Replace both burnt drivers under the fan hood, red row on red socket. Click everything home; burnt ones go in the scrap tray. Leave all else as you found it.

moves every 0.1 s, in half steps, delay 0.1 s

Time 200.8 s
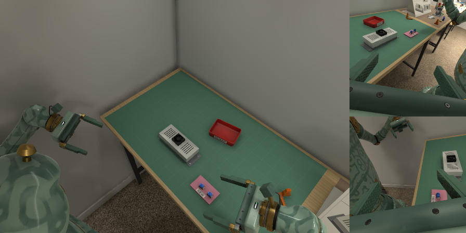C551 R521655305418532547550503587110e548681225 L421668363590535476473504404110e327683330

hold
R500494498e504490494 L500494498e496490500
R500484498e509466481 L500484498e488470501
R498470498e510444473 L498470498e484452499
R498458496e510432473 L498458498e484440499
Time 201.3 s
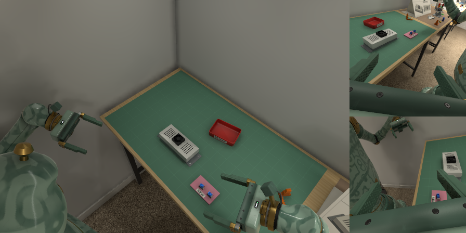C551 R521653305417532546550503587110e549678223 L422666363590535476472504404110e326680330

R500450496502500500500e511428479 L498450498502500500500e484434503
R500448498e509432483 L500448498e486436503
R500456500e505440488 L500454500e490444501
R500460500e501446490 L500460500e494448498
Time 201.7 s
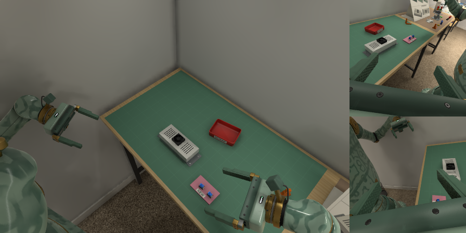C551 R521643305417532547550502587110e551663219 L421656363590535476472505404110e323666331

R500456500e502444492 L500458500e494446498
R500454500e504440492 L500456500e492444500
R500458500e504444492 L498458500e494446500
R500464500e502450492 L500462500e494452498
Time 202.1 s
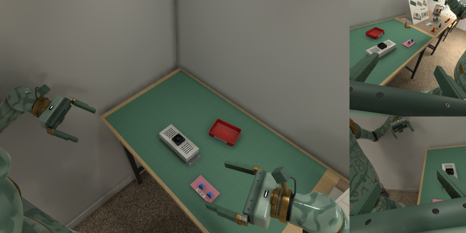C551 R521632305417532547550502587110e551650217 L421645363590535476472505404110e321654331

R500464500e500452492 L500464498e496454498
R500464500e500450494 L500464500e496452498
R502460500e502444492 L500460500e494446500
R502464500e502446492 L500464500498500500500e494448500
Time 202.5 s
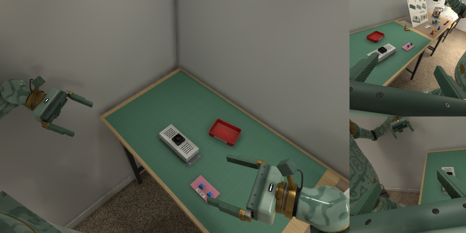C551 R521624305417532547550502587110e552639215 L421637363590535476473505404110e320643331

R500478500498500500500e500456492 L500478500e494456498
Re500472492 L500490502e494472498
R500498500
hold
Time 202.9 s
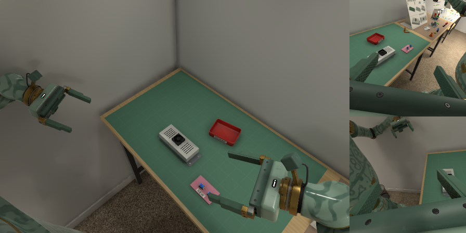C551 R521620305417532546550503587110e552629214 L421633363590535475472504404110e319633330

hold
hold
R498498500508502506500 L504498496490502495500
R498496504521502513500 L511498491475506489496
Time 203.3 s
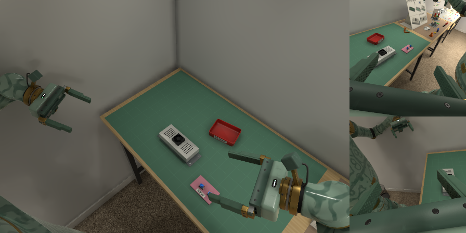C551 R521620305417532546550503587110e552629214 L421633363590535476473504404110e319633331

R498496508531502522500 L519498487457510485500
R499496510540502530500 L523498487445514481494
R501496510544504533500 L523496487441516480500
R502496508544506535500 L523494487439518480500
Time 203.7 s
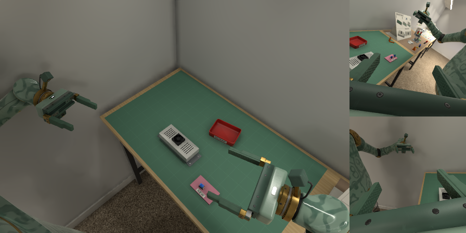C551 R521620307415508552551492585110e546640213 L425633361591515462465479409104e326642332

R502498506542506537500 L521494489439520480500
R504498506540506540500 L519494491441524480497
R506500504539506542500 L520494493443526479500
R510502503537506544500 L518494495443526479500
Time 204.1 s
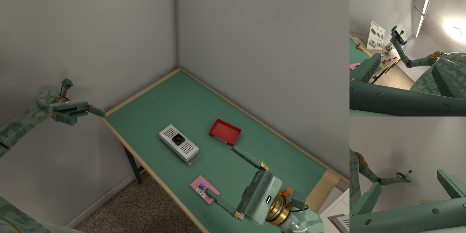C551 R522619308423462551561480577110e533657217 L430632358582475448444446438101e338652332

R512504503531506546500 L516494497443528479500
R512506503527506548500 L514496499445530479496
R514510503523508551500 L514496499447532479500
R518514505519508551500 L512496503449532479500
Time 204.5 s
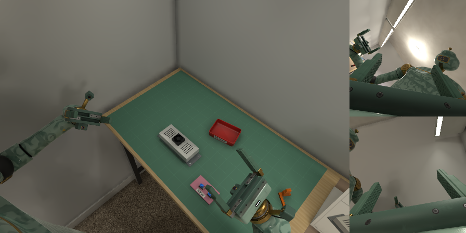C551 R525620309442431543569485570110e517669225 L433631358566444449426438473097e352661330

R520520507513508553500 L512498505449534477500
R521524509505508556500 L512502507451536477496
R521528513495510554500 L512504507453538477500
R519532515487510553500 L511504509452538475500
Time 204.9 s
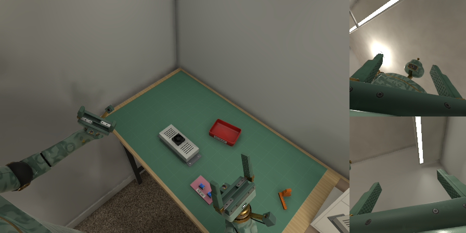C551 R530626311483409538575513565110e499676231 L437632360538415464415452523093e366667327

R519536517479508549500 L511506511452540475500
R517540521471508546500 L513508513454540475496
R513546523462508540500 L515512513456540473500
R509546523456506535500 L515514513456540471500
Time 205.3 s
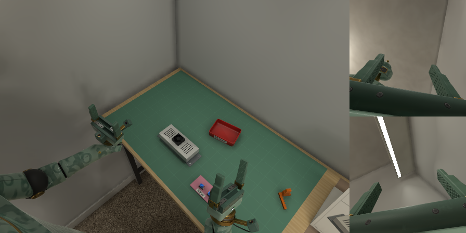C551 R534634315518418554568551554110e482678228 L439633363512401490422484560089e379670322

R507548524452506529500 L515516515456540469500
R505548522449504523500 L517518517458540468497
R503548520447504515500 L519522517458540468500
R501548516443502512500 L521524517458540467500
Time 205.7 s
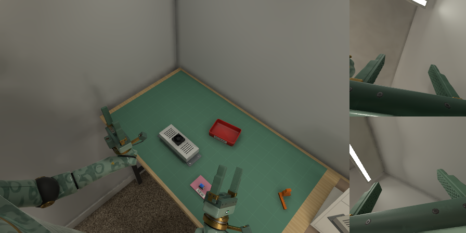C551 R536645321535448578556579527110e475677219 L443638366490403522445524580086e390671315

R499548514442502508500 L521526517460540464500
R499548512442500504500 L523528515460540462496
R499546510442500500500 L525530515460538462500
R498544508444498495500e615466473 L529532514460536464500
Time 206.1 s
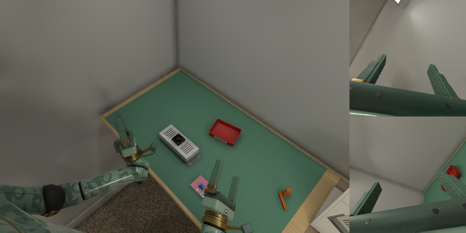C551 R536655324538487592552585490110e490674206 L448644370477420556482560578082e397672309

R498544504443496493500e610462489 L531534512460536462500
R498546502441496490500e604460504 L533536510458536461496
R498542498443496487500 L535538508458534461500
R498540496445494487500 L537538508458532461500
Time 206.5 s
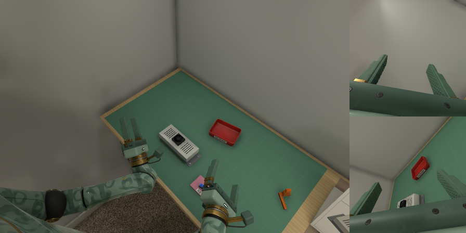C551 R535665325536524590558570458110e513667204 L455652372476449583522580556078e400672305

R498538496445492485500 L538540506456532461500e502502496
R500536496445492483500 L540540502454530461496e500502498
R500534494445490483500 L542542497454528461500e502500498
R499532490447488483500 L546542493452526461500
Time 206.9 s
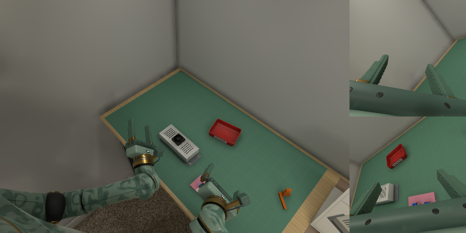C551 R535674324536554576567541438110e526662212 L464661373487486598557580519074e400672303

R499530490449488481500 L548540491450526463500e500498508
R499526490451488481500 L547540489448524465497e499498516
R500518492463490486500 L547540485448522465500
R500510494477494491500 L547540481446522467500
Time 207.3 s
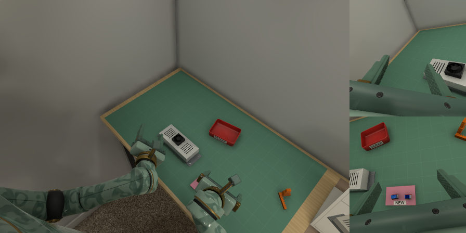C551 R534679322539572557576510436110e530661223 L473669372504521598576563483071e401672304

R500504496488498497500 L551538475442522471500
L550536473442520473496e513492509
L550536471440518476500e510486531
L544532469441516480500e512484533
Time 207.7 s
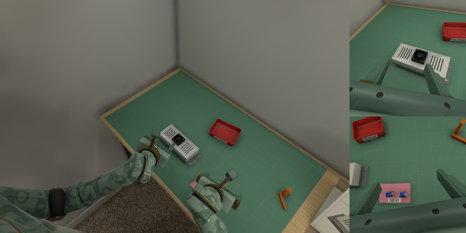C551 R534681322540577550578500438110e530661227 L484678367527555579582530451067e403671305

L533524476453512487500
L519514483470508494500
L507508492486504497500
L502502498496502498497
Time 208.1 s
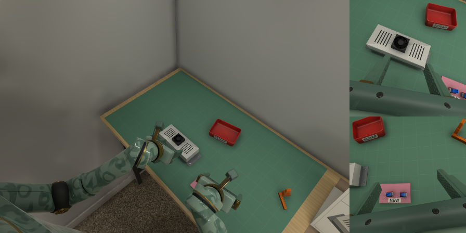C551 R535681322540577550578500437110e530661227 L492683361540575553579501438067e406668310

L500500500498500500497
hold
hold
hold
Le494500508
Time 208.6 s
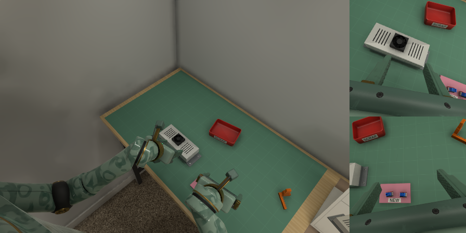C551 R535681322540577550578500437110e530661227 L492683361541575551579500438064e406668310

Le489498523
hold
L498500500
hold
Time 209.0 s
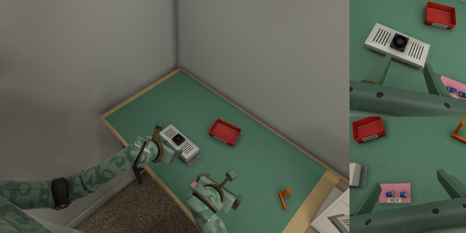C551 R535681322540577550578500437110e530661227 L492683361541575552579500438064e405667313

hold
hold
B502503498
B507509492
R498500502 B513517484
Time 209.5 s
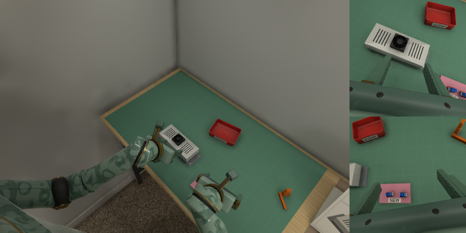C551 R535681322541576550578500437110e529661227 L492683362541575552578500438064e405667313

B519524477
B523529472
B526532470
B526533470
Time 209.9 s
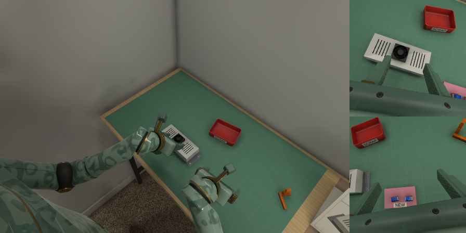C551 R534681327544577547573500431110e523661232 L495683370545575548574500432064e405667326

B524531471
B521526475
B516520481
B510512489
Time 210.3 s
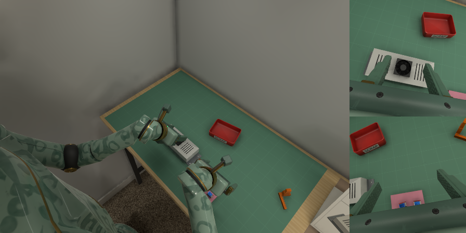C551 R534681333548577543567500426110e515661239 L498683379548575544568500426064e405667343

hold
hold
hold
hold
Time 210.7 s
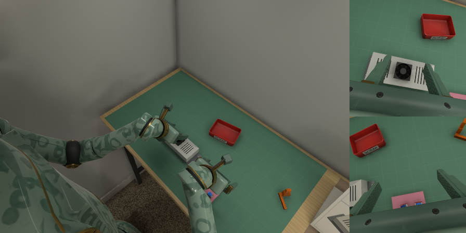C551 R535681333548577542566500425110e513661241 L499683379549575544567500426064e406667347

hold
hold
hold
L498514498
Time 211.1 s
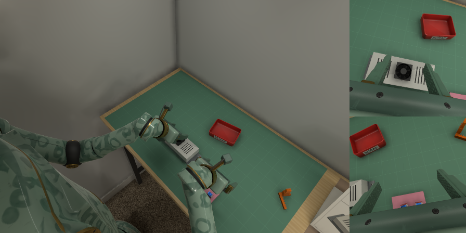C551 R534681333548577542566500425110e513661241 L499683380549575544567500426064e406667347

L496530498
L494542498
L494548498
L496542498
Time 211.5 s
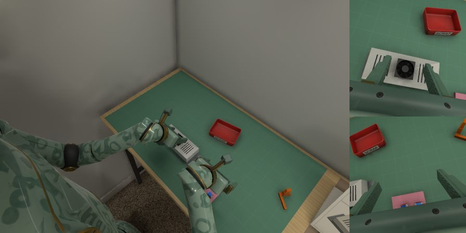C551 R534681333548577542566500425110e514661241 L498691379549576544567500426064e404669344

L498530498
L500514500
hold
hold
